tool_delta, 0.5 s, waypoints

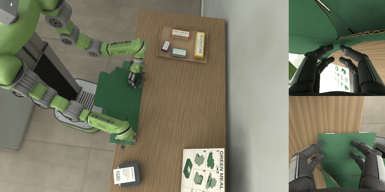R -93 1272 186, 0 100 0, -99 0 12, 72, tips 19 -44 147, 18 44 146, -18 44 146, -18 -45 146. L -36 1225 515, -8 70 -71, 85 43 32, 15, tips 18 14 147, 18 -17 148, -18 -14 146, -18 14 146. Base. Camera 2089, 1 94 34, 100 -1 0

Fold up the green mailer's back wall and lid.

R499501513500500501485t500499500i500495501m500496501r500500501 L508505507499502500486t500500499i500516495m500500500r500500500 B500500500
